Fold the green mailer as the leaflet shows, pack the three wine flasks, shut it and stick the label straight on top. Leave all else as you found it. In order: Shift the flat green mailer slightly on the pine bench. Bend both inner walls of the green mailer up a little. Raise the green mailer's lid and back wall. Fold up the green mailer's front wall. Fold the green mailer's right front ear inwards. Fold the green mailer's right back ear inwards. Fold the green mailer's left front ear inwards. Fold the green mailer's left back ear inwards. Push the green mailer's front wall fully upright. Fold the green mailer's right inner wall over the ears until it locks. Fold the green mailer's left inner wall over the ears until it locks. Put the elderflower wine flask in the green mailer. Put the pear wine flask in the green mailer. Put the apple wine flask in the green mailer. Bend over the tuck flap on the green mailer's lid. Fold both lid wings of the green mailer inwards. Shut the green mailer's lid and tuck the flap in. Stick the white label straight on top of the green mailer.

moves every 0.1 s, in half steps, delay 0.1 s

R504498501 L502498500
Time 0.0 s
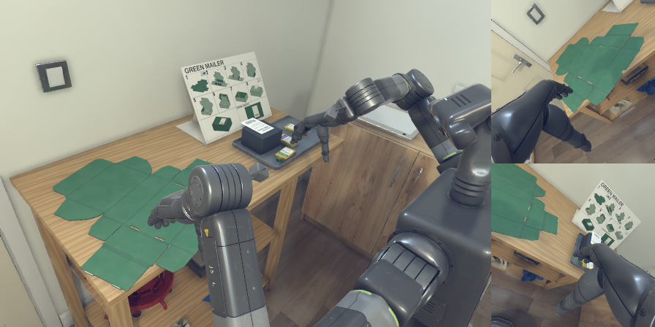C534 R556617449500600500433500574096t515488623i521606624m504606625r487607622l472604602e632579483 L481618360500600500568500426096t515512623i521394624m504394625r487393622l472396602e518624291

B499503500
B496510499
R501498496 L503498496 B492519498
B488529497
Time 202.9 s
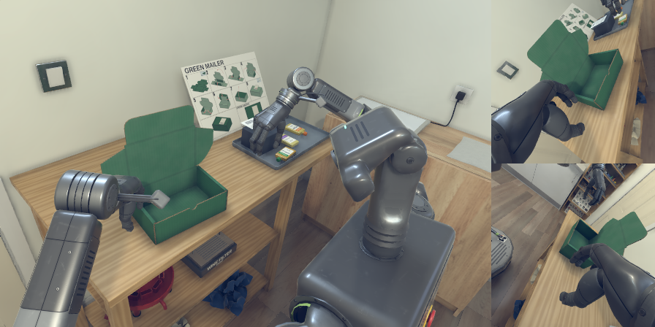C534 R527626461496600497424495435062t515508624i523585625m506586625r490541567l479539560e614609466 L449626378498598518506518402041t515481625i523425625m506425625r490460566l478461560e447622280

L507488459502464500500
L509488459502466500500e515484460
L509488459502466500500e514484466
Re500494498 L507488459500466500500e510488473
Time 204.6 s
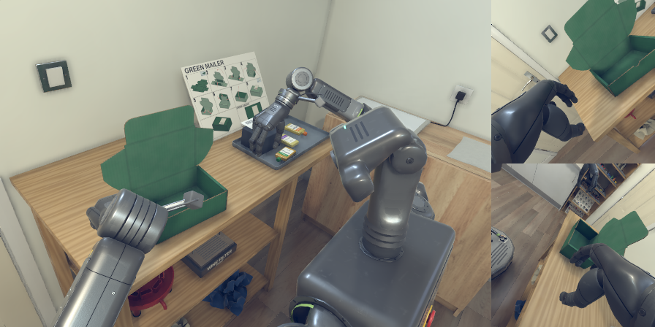C534 R527626461496600497424495435062t515508624i523585625m506586625r490541567l479539560e614608466 L451621361488598518554521419041t515481625i523425625m506425625r490460566l478461560e453616265

hold
hold
B503497503
B512489510
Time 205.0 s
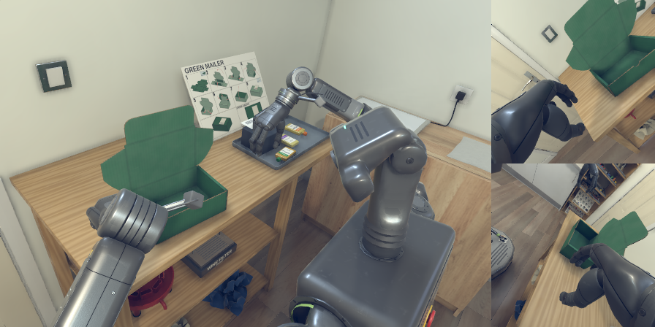C534 R527626461496600497424495435062t515508624i523585625m506586625r490541567l479539560e614608466 L451621361488598518554521419041t515481625i523425625m506425625r490460566l478461560e453616265

B523478519
R500506512 B531472524
B531471524
B524477519
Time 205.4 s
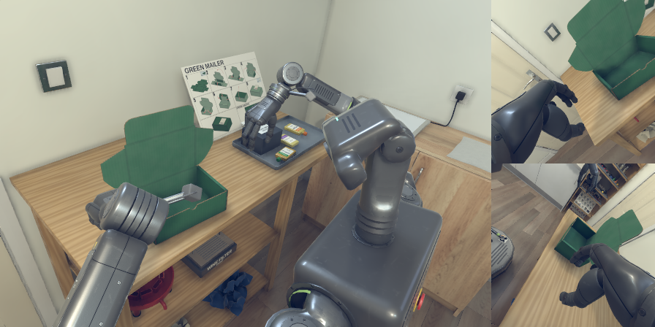C534 R520626469496600497427495431062t515508624i523585625m506586625r490541567l479539560e606608479 L449621366487598517558522422041t515481625i523425625m506425625r490460566l478461560e455616271

B513488511
hold
hold
hold
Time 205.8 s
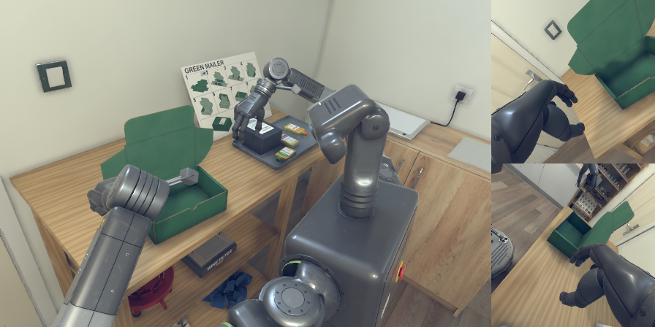C534 R513626478497600496430495429062t515508624i523585625m506586625r490541567l479539560e600608490 L447621372486598516561521424041t515481625i523425625m506425625r490460566l478461560e457616275

hold
hold
hold
hold
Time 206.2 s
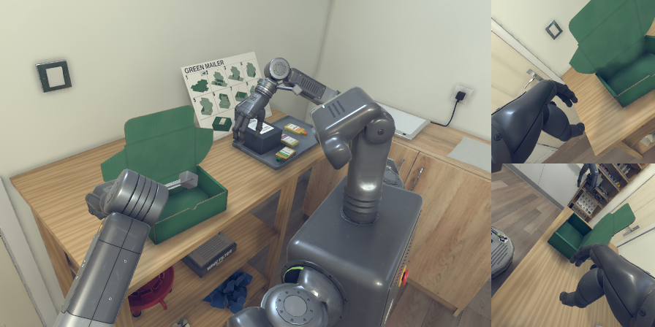C534 R513626477497600496430495429062t515508624i523585625m506586625r490541567l479539560e600608489 L446621371487598516561521424041t515481625i523425625m506425625r490460566l478461560e457617276

hold
hold
R531502535i500501500
R559508572502498498500t500499500m500501500
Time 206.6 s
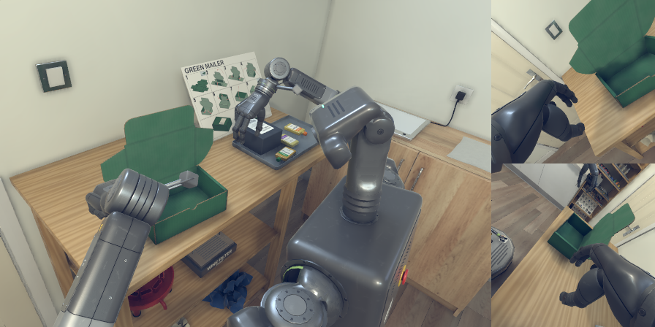C534 R514626477497600496430495429062t515508624i523585625m506586625r490541567l479539560e600608489 L447621371486598517561521424041t515481625i523425625m506425625r490460566l478461560e457616276

R573510587i500501500
R571508584
R570508582502498498500e529502495
R568506582e521498495
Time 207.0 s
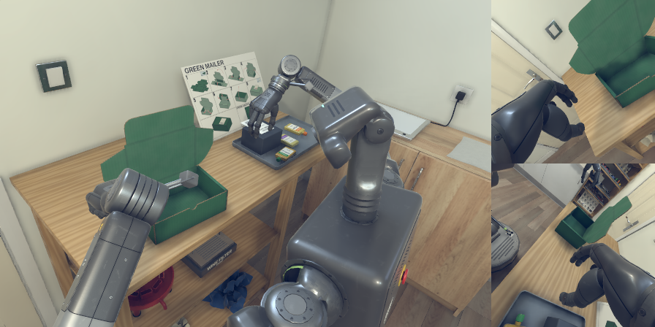C534 R528628494497600497430496428064t515507624i523586625m506587625r490541567l479539560e608611489 L447621371486598516561521424041t515481625i523425625m506425625r490460566l478461560e457616276

R568506582502498498500e515498496
R570508582503498496500
R570506582
R568506580
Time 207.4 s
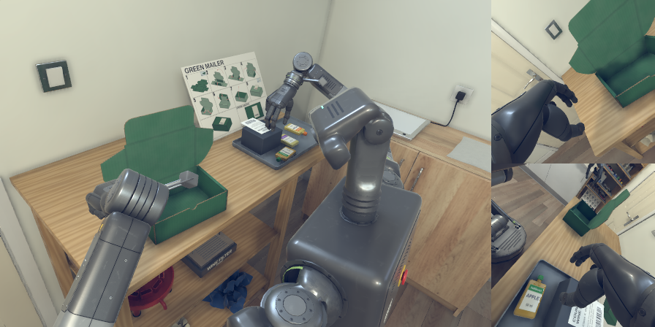C534 R543631512498600498431497427064t515507624i523586625m506587625r490541567l479539560e611611488 L447621371486598516561521424041t515481625i523425625m506425625r490460566l478461560e457617276

R566510580503498496500
R561518575505498497500e469482505
R548536556
R534550538
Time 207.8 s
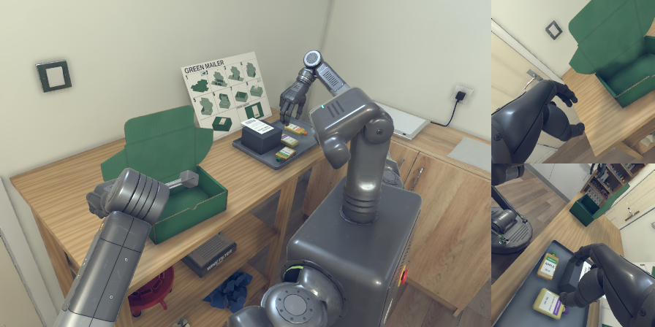C534 R557634530499600499432498427064t515507624i523586625m506587625r490541567l479539560e607609489 L447621371486598516561521424041t515481625i523425625m506425625r490460566l478461560e457617276

R517538519
hold
R500496498
hold
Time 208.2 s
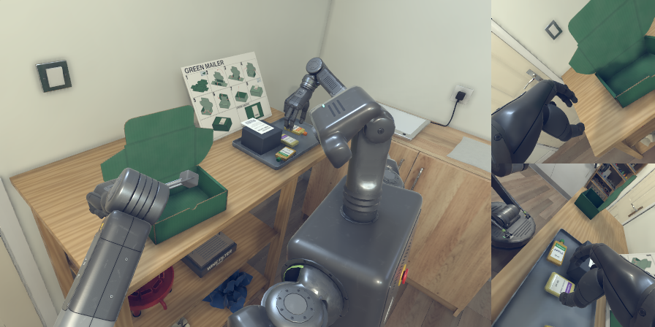C534 R562642536500600499432499427064t515507624i523586625m506587625r490541567l479539560e605611489 L447621372486598516561521424041t515481625i523425625m506425625r490460566l478461560e457616276

R500500498t500501500i500499500m500499500
R500524502
R499548506
R499554504502498498500
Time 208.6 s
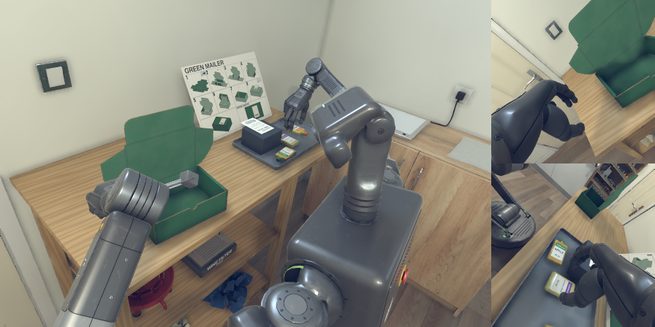C534 R562644536500600500432500427063t515508624i523585625m506586625r490541567l479539560e605611489 L447621371486598516561521424041t515481625i523425625m506425625r490460566l478461560e457616276

R500548502
R500540500500500500500
R500538498
R500538498
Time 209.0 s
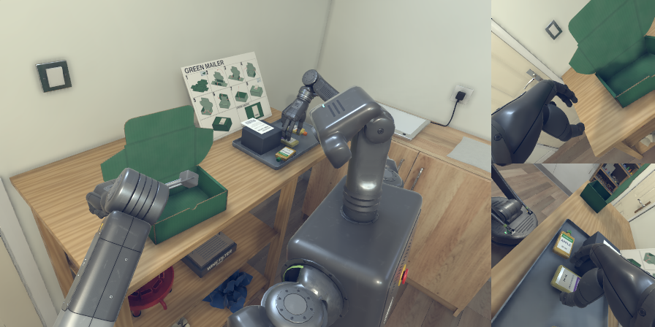C534 R562655537501600500433501426063t515508624i523585625m506586625r490541567l479539560e606616489 L447621371486598516561521424041t515481625i523425625m506425625r490460566l478461560e457616276

R500534498
R500518498
hold
hold
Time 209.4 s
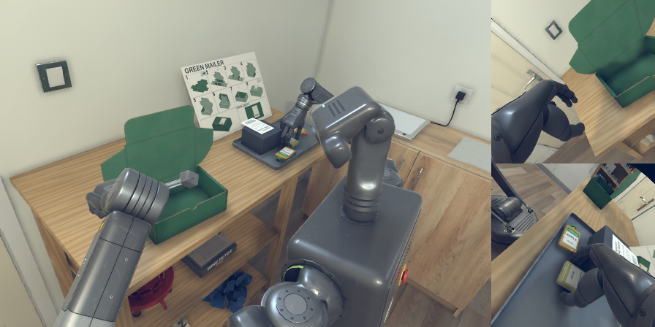C534 R562662537500600500433500426063t515508624i523585625m507586625r490541567l479539560e606619489 L447621371486598516561521424041t515481625i523425625m506425625r490460566l478461560e457616276

Rt500506500i500494500m500495500
Rt500512500i500489500m500489500
Rt500512500i500488500m500488500
Rt500510500i500490500m500488500
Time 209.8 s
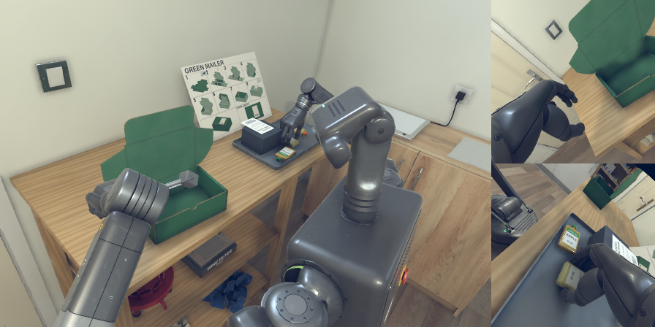C534 R562662537500600500433500426050t515515624i523579625m507580625r490541567l479539560e606619489 L447621371486598516561521424041t515481625i523425625m506425625r490460566l478461560e457616276

Rt500504500i500498500m499500500r500500499
Rt501515498i499494499m499497499r500500497l500501498
Rt502525494i499490497m499492497l500500497
R502500498t503526494i499487497m500490497r500500497l501500497
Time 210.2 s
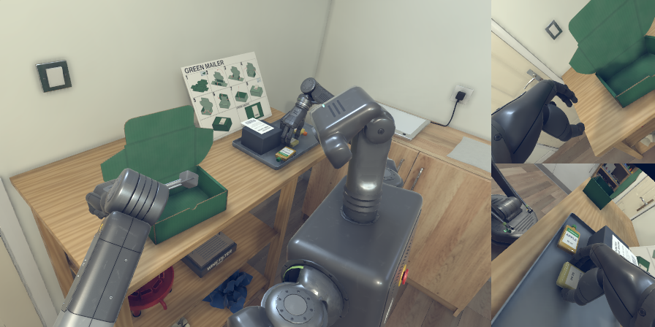C534 R562662537500600500432500426048t514516625i524578626m506579625r490541565l479539558e606619489 L447621371486598516561521424041t515481625i523425625m506425625r490460566l478461560e457616276

Rt503527494i499484497m500487497r500500497l501500497
Rt503526494r500500497
Rr500500497l500500498
Rr500500497l500500498
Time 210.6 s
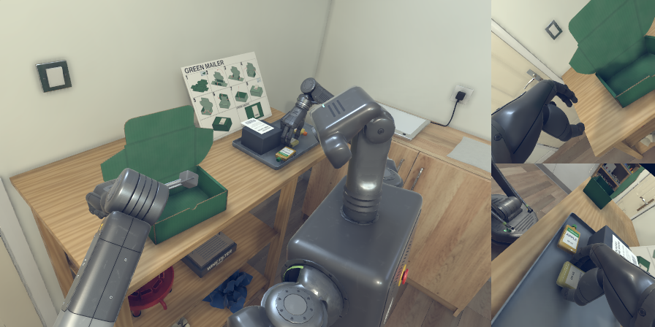C534 R562662537500600500432500426047t515517624i524578625m506578625r490540561l479539555e607619489 L447621371486598516561521424041t515481625i523425625m506425625r490460566l478461560e457616276

R502488498
R502466498r500501497l500501498
R500442498
R501424496e490464500
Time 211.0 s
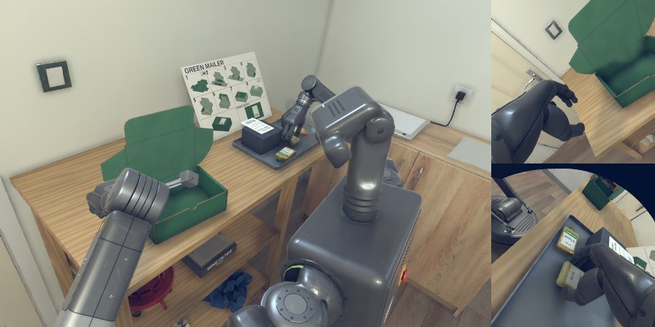C534 R562658537500600500432500426047t515517624i524578625m507578625r491541558l479540553e606618489 L447621372486598516561521424041t515481625i523425625m506425625r490460566l478461560e457616276

R499414496r499501499l500501499
R499416496
R498434498e478462496
R500464498r500501499l500501499
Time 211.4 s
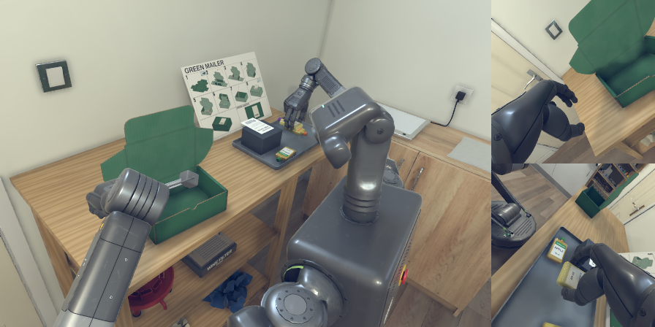C534 R562641537500600500432500426047t515517624i524578625m507578625r490542557l478541551e603610489 L447621371486598516561521424041t515481625i523425625m506425625r490460566l478461560e457616276

hold
hold
hold
R475482466
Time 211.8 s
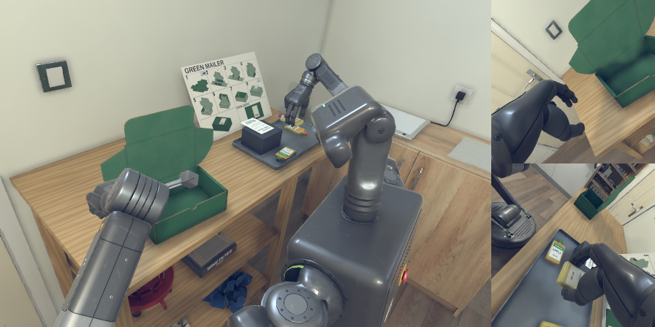C534 R562639537500600500432500426047t515517624i524578625m507578625r490543556l478542551e602607489 L447621371486598516561521424041t515481625i523425625m506425625r490460566l478461560e457616276

R451468429500502500500
R443470414
R441480413500504502500e542504493
R439488413500504502500
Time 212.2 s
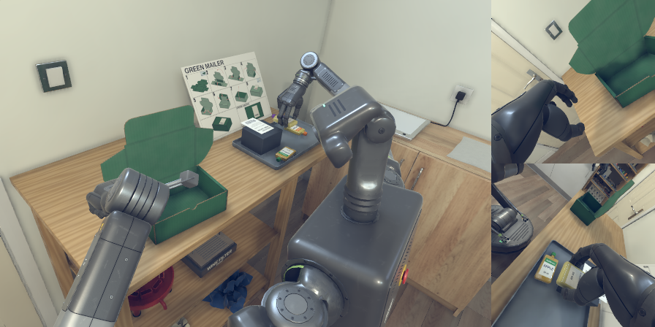C534 R552634523501600501432501427047t515517624i524578625m507578625r490543556l478542551e609609488 L447621371486598516561521424041t515481625i523425625m506425625r490460566l478461560e457616276

R439494413
R439498413500502502500
R439498413500504502500
R439496413498504502500
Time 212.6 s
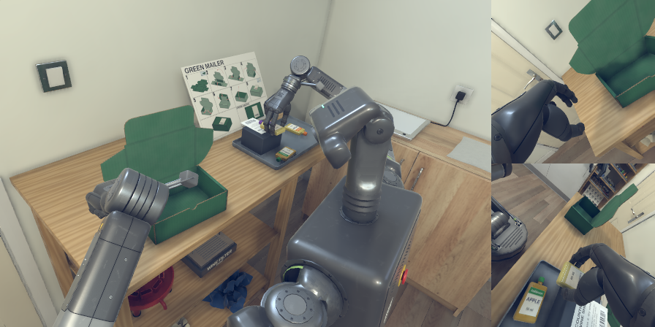C534 R538633505500600501430501428047t515517624i524578625m507578625r490543556l478542551e613609487 L447621371486598516561521424041t515481625i523425625m506425625r490460566l478461560e457617276

R437498413498504502500e485490504
R437498413
R441498413500502502500
R441498413500504500500
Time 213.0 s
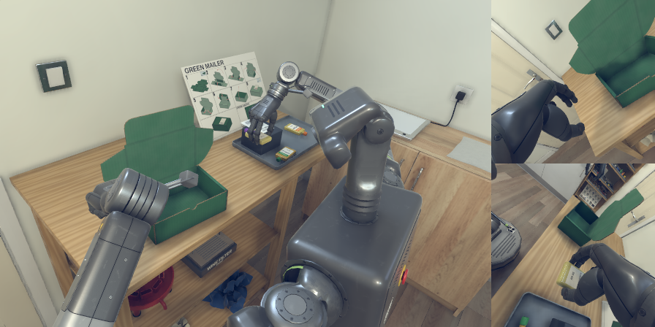C534 R524633487500600500429500430047t515517624i524578625m507578625r490543556l478542551e610608488 L447621371486598516561521424041t515481625i523425625m506425625r490460566l478461560e457616276

R439498415
R438496417500502502500e455480503
R438498417500502502500
R436498419500502502500
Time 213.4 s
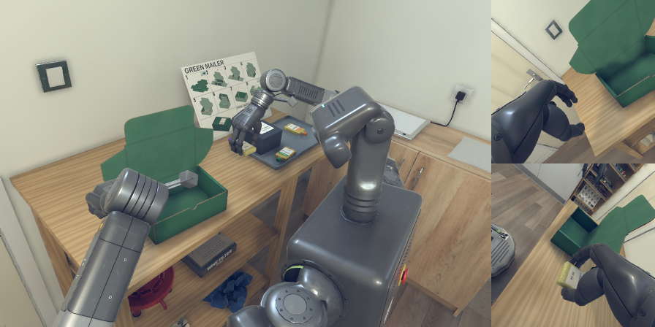C534 R510633469500600501427501432047t515517624i524578625m507578625r490543556l478542551e601606489 L447621371487598516561521424041t515481625i523425625m506425625r490460566l478461560e457616276

R434500420
R432498422500502502500e428476492
R431498424
R431498424500502502500
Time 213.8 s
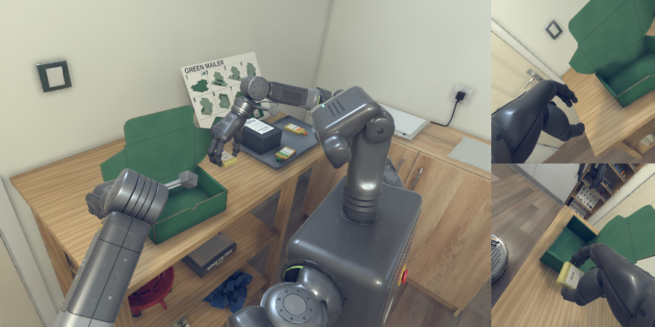C534 R495634452500600500426501432047t515516624i524578625m507578625r490543556l478542551e586601488 L446621371487598516561521424041t515481625i523425625m506425625r490460566l478461560e457616276

R431498426
R429500428500502500500e417482472
R429500428e417476464
R431500428500502502500
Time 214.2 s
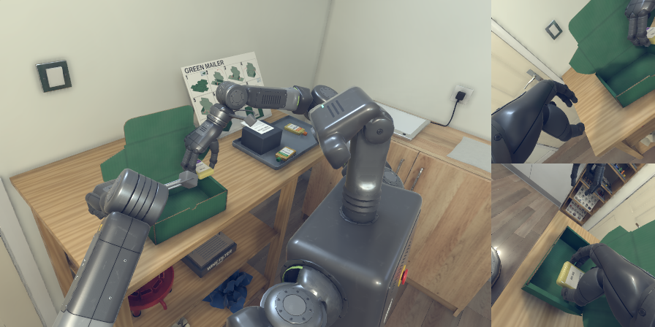C534 R479634435501600500426501433047t515516624i524578625m507578625r490543556l478542551e568597484 L446621371486598516561521424041t515481625i523425625m506425625r490460566l478461560e457616276

R433500428
R436514433500502502500
R444528442e436502459
R466550462
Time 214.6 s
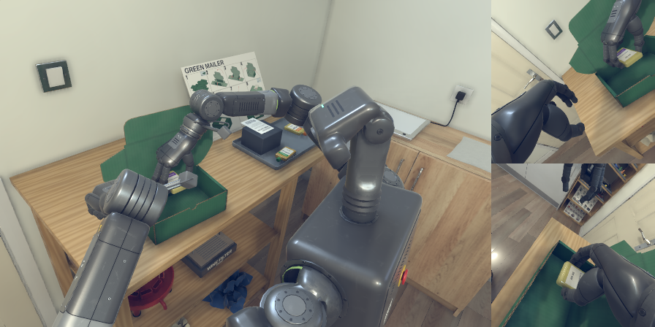C534 R464636420501600500425501434047t515516624i524578625m507578625r490543556l478542551e550595475 L446621371487598516561521424041t515481625i523425625m506425625r490460566l478461560e457616276

R484566483
R498572498
R502570500e495532505
R504556501e497520504
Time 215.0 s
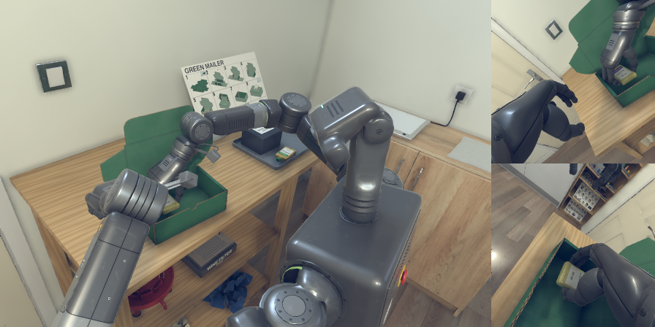C534 R460651417500600500425500434047t515516624i524578625m507578625r490543556l478542551e544601472 L446621371487598516561521424041t515481625i523425625m506425625r490460566l478461560e457616276

R504542501
R502534500
R502528500
R504516501
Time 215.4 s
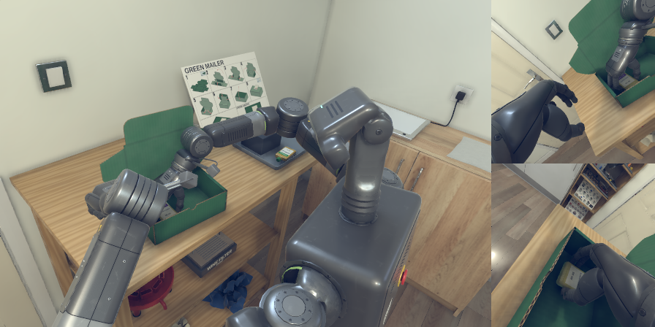C534 R460661416500600500425500434047t515516624i524578625m507578625r490543556l478542551e544605473 L446621371487598517561521424041t515481625i523425625m506425625r490460566l478461560e457617276

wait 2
R502500500
Rt501521496i498488499m500491498
Rt500507499i499496499m500497499
Rt500499500i500501500m500501500
Rt500499500m500501500
Rt500499500i500502500m500502500
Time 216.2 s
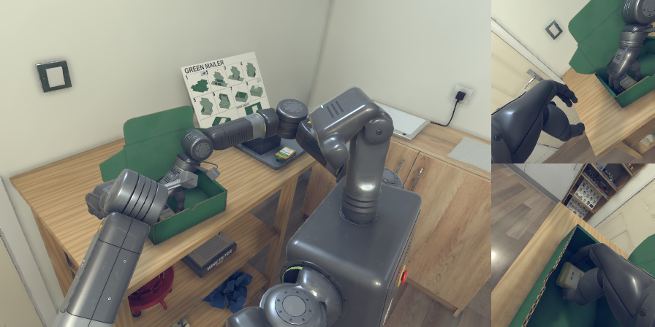C534 R460662416500600500425500434049t515515624i524579625m507579625r490543556l478542551e543606473 L446621371487598517561521424041t515481625i523425625m506425625r490460566l478461560e457617276

R502498500t500498500i500503500m500503500
Rt500497500i500504500m500505500
R502498500t500497500
Rt500497500m500504500
hold
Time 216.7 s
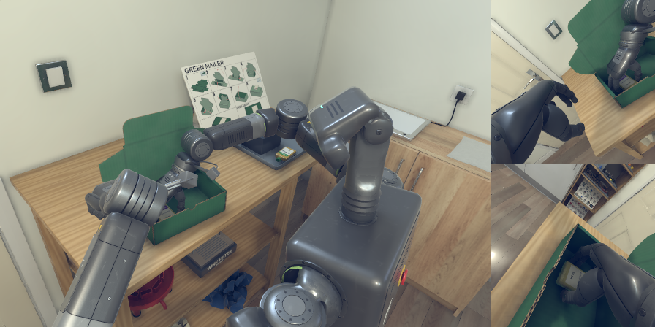C534 R460662417500600500425500434057t515511624i524583625m507583625r490543556l478542551e543606473 L446621371487598517561521424041t515481625i523425625m506425625r490460566l478461560e457617276

R502496500t501500500i500499500
R502492500t500501500m500502501
R502484500
R504468501i500499500
R504454501
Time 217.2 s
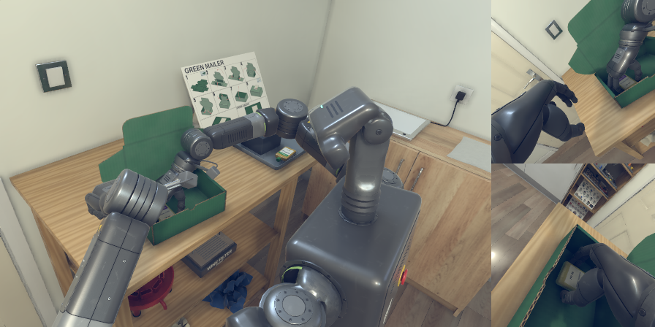C534 R460661417500600500425500434058t515511624i524582625m507585626r490543556l478542551e544606473 L446621371487598517561521424041t515481625i523425625m506425625r490460566l478461560e457617276

R502466500t500499500m500498500r500498502l500499501
R502488500t500499500m500497499r500498506l501498505
Rt499500500r500500505l500499504
Rt500501500r500500503l501498504
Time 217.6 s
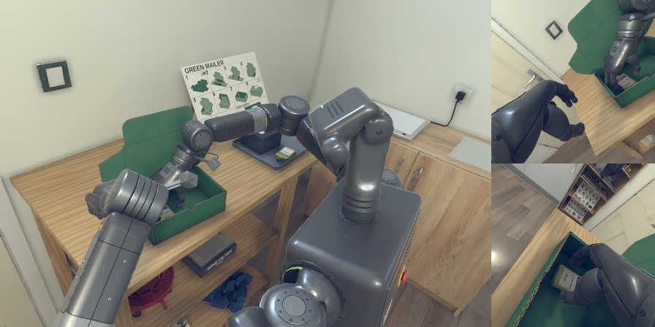C534 R460655417500600500425500434057t515511624i524582625m507583626r490541558l478541552e544603473 L446621371486598517561521424041t515481625i523425625m506425625r490460566l478461560e457617276

R504490501t500497500i500504500m500503500r500500502l500499504
R504452501t500496500i500505500m500504500r500500502l501499504e501474494
R506414503500502500500r500500502e506454491
R518402515502510500500r500500502
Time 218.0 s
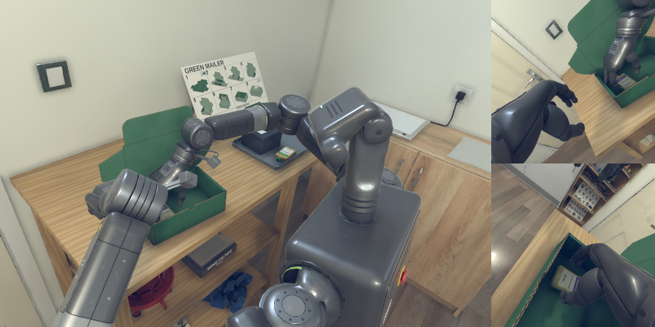C534 R460651417500600500425500434061t515509624i524585625m507585625r490541563l478539558e544601472 L446621371487598516561521424041t515481625i523425625m506425625r490460566l478461560e457617276

R537418532500520500500r500500502l500500501
R558448554500530500500
R572478570500538500500r500499501e589472539
R577494575500542500500r500499501e597476536
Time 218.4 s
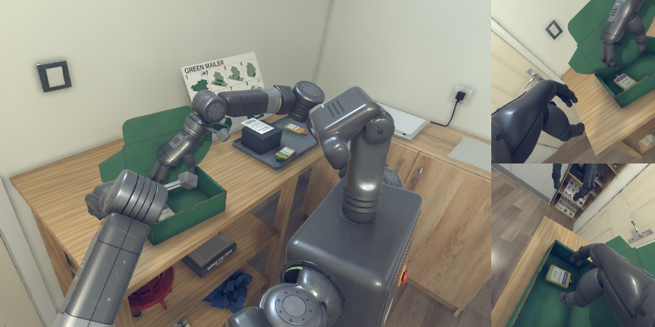C534 R467634423500600500416500446064t515507624i524586625m507586625r490541565l479539560e554591476 L446621371487598517561521424041t515481625i523425625m506425625r490460566l478461560e457616276

R577498573500542500500e598482530
R577498573500542500500e599492526
R577498575500542500500e596502522
R577498575500542498500e593504515
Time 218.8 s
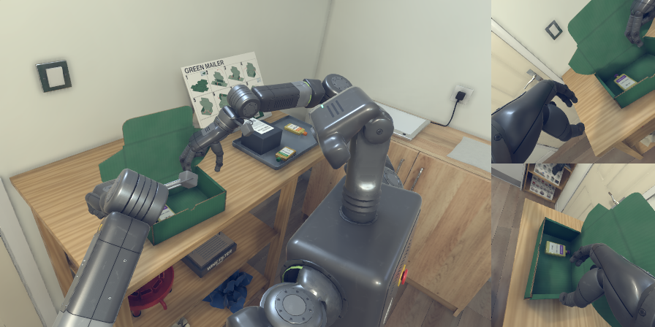C534 R483634440499600500403499475064t515507624i524586625m507586625r490540566l479539560e577588483 L446621371487598517561521424041t515481625i523425625m506425625r490460566l478461560e457616276

R575498575500542498500e588510510
R575498577500544498500e586514506
R570498578500544498500e581518503
R567496584502546500500e575524500
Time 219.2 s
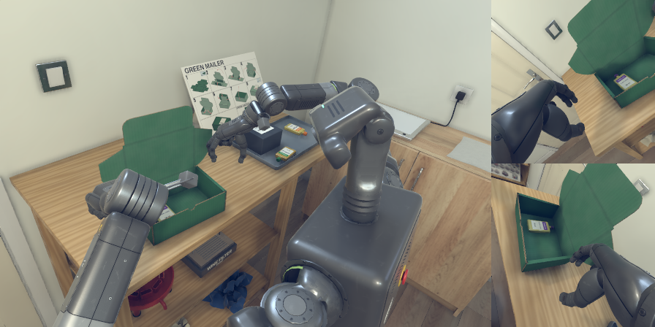C534 R500634456500600500400500507064t515507624i524586625m507586625r490540566l479539560e597590485 L447621371487598517561521424041t515481625i523425625m506425625r490460566l478461560e457617276

R565498586502548498500e565522496
R561498587500550498500
R559496588500552498500
R556498590502552498500
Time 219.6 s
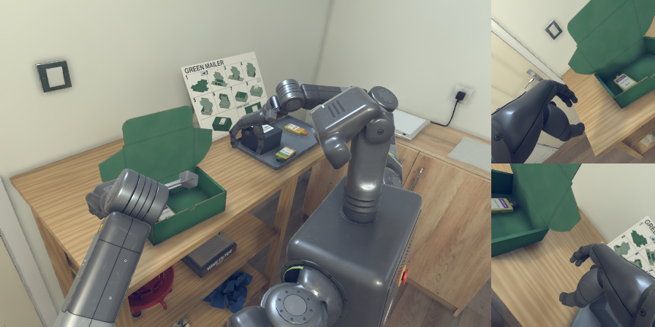C534 R514633475499600500410500543064t515507624i524586625m507586625r490540566l479539560e612596485 L447621371487598516561521424041t515481625i523425625m506425625r490460566l478461560e457617276

R556498590502552498500
R556496590500550498500
R556496590500552500500e525514494
R556498590502552500500e517510495
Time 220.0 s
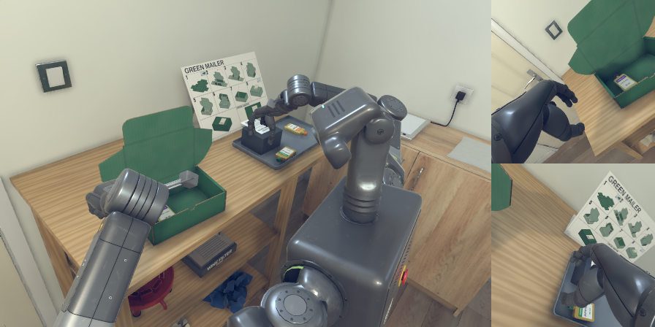C534 R526633494500600500433500574064t515507624i524586625m507586625r490540566l479539560e621602484 L447621371486598517561521424041t515481625i523425625m506425625r490460566l478461560e457617276

R556496590502552498500e513506496
R556496590500552498500
R556496592500552498500
R554498592502552498500
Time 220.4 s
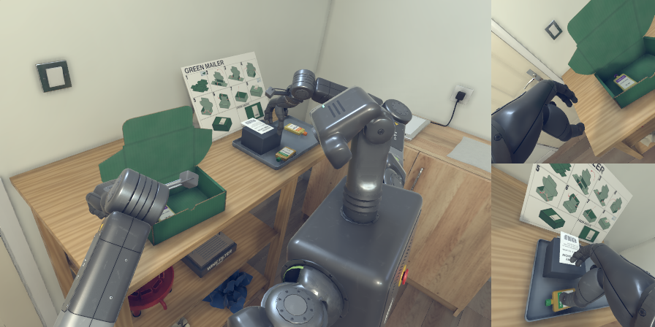C534 R539633514499600500467500594064t515507624i524586625m507586625r490540566l479539560e624604482 L447621371486598516561521424041t515481625i523425625m506425625r490460566l478461560e457617276

R554496590502552498500
R555496588500552498500e485488504
R554496590500552498500e479484505
R556494590502552498500e473480506
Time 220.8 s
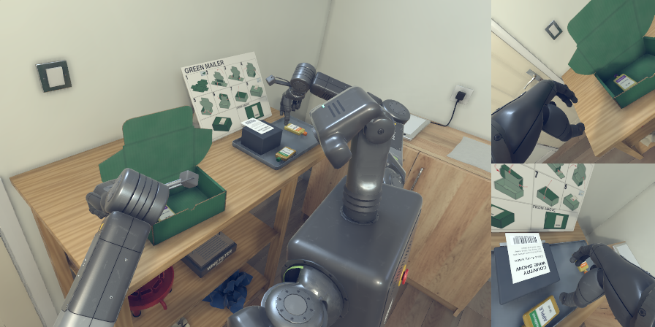C534 R551633534500600499505501600064t515507624i524586625m507586625r490540566l479539560e623603483 L447621371486598516561521424041t515481625i523425625m506425625r490460566l478461560e457616276

R556496590502552498500
R553498588502550500500
R549508583502548500500
R538528565502538498500
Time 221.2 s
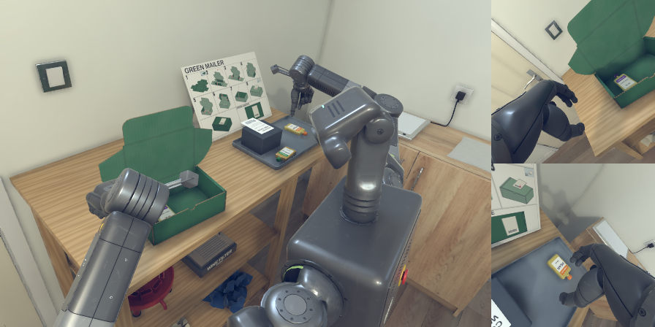C534 R564633553499600499543501590064t515507624i524586625m507586625r490540566l479539560e616600485 L447621371486598516561521424041t515481625i523425625m506425625r490460566l478461560e457617276

R527544545502528498500
R515534523
hold
hold
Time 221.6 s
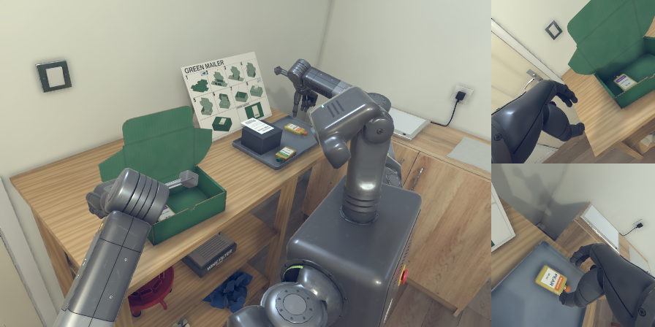C534 R570641564500600500561500579064t515507624i524586625m507586625r490540566l479539560e610601487 L447621372486598516561521424041t515481625i523425625m506425625r490460566l478461560e457617276

R498496498500500500500
R498496498
hold
R500502498
